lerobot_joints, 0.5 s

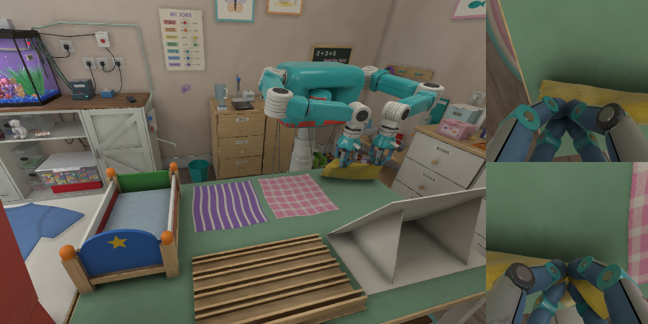R joints 81 36 -75 97 -95 86 42, 446 -86 99, 0 0 -100, -82 -57 0, 6, tips 0 -10 124, 10 0 125, 0 9 124, -10 0 124. L joints 84 30 -75 87 -95 86 18, 471 59 102, 1 0 -100, 57 -82 0, 1, tips 0 7 124, 9 0 125, 0 -7 125, -6 0 123. Torso joints 393. Base. Camera 1100 -691 546, -84 23 -50, 25 97 3
{"right_j1.pos": 81.3, "right_j2.pos": 35.9, "right_j3.pos": -74.7, "right_j4.pos": 96.8, "right_j5.pos": -95.2, "right_j6.pos": 85.9, "right_j7.pos": 42.1, "right_grip.pos": 4, "right_thumb_x.pos": 0.0, "right_thumb_y.pos": -9.9, "right_thumb_z.pos": 124.2, "right_index_x.pos": 9.9, "right_index_y.pos": 0.0, "right_index_z.pos": 124.6, "right_middle_x.pos": 0.0, "right_middle_y.pos": 9.1, "right_middle_z.pos": 123.9, "right_ring_x.pos": -10.0, "right_ring_y.pos": 0.0, "right_ring_z.pos": 124.5, "left_j1.pos": 83.9, "left_j2.pos": 30.2, "left_j3.pos": -75.4, "left_j4.pos": 87.4, "left_j5.pos": -94.6, "left_j6.pos": 85.7, "left_j7.pos": 18.2, "left_grip.pos": 1, "left_thumb_x.pos": 0.0, "left_thumb_y.pos": 7.5, "left_thumb_z.pos": 123.9, "left_index_x.pos": 8.5, "left_index_y.pos": 0.0, "left_index_z.pos": 124.8, "left_middle_x.pos": 0.0, "left_middle_y.pos": -7.0, "left_middle_z.pos": 125.2, "left_ring_x.pos": -5.9, "left_ring_y.pos": 0.0, "left_ring_z.pos": 122.9, "t1.pos": 393.2, "forward.pos": 0.0, "left.pos": 0.0, "turn_left.pos": 0.0}

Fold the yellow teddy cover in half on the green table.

{"right_j1.pos": 83.8, "right_j2.pos": 39.1, "right_j3.pos": -73.4, "right_j4.pos": 105.5, "right_j5.pos": -95.5, "right_j6.pos": 87.6, "right_j7.pos": 42.9, "right_grip.pos": 0, "right_thumb_x.pos": 0.0, "right_thumb_y.pos": 10.5, "right_thumb_z.pos": 112.0, "right_index_x.pos": -17.1, "right_index_y.pos": 0.0, "right_index_z.pos": 105.4, "right_middle_x.pos": 0.0, "right_middle_y.pos": -16.3, "right_middle_z.pos": 106.2, "right_ring_x.pos": 17.7, "right_ring_y.pos": 0.0, "right_ring_z.pos": 105.3, "left_j1.pos": 86.0, "left_j2.pos": 33.9, "left_j3.pos": -74.2, "left_j4.pos": 100.6, "left_j5.pos": -96.1, "left_j6.pos": 87.4, "left_j7.pos": 34.2, "left_grip.pos": 0, "left_thumb_x.pos": 0.0, "left_thumb_y.pos": -11.2, "left_thumb_z.pos": 112.0, "left_index_x.pos": -19.5, "left_index_y.pos": 0.0, "left_index_z.pos": 105.0, "left_middle_x.pos": 0.0, "left_middle_y.pos": 21.4, "left_middle_z.pos": 104.1, "left_ring_x.pos": 17.6, "left_ring_y.pos": 0.0, "left_ring_z.pos": 105.9, "t1.pos": 393.2, "forward.pos": 0.0, "left.pos": 0.0, "turn_left.pos": 0.0}
